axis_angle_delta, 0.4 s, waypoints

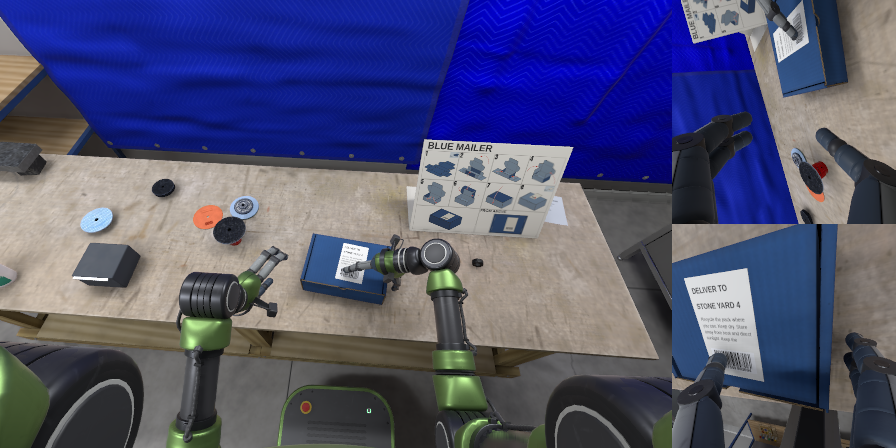R 454 -80 974, 9 30 -95, -13 -94 -31, 126, tips 0 -74 147, 12 74 147, -12 74 147. L 402 166 1113, 74 -35 -57, -46 37 -81, 69, tips 0 44 144, 12 -42 145, -12 -42 145. Base. Head 3 57. Camera 102 4 1792, 54 3 -84, 5 -100 0

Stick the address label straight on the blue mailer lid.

right position: -1.0 0.2 -1.2; thumb: 0.0 -0.1 -0.1; index: 0.0 -0.1 -0.1; middle: 0.0 -0.1 0.0
left position: -0.1 0.0 0.0; gripper: 6.9; thumb: 0.0 0.0 0.0; index: 0.0 0.0 0.0; middle: 0.0 0.0 0.0
base: 0.0 0.0 0.0
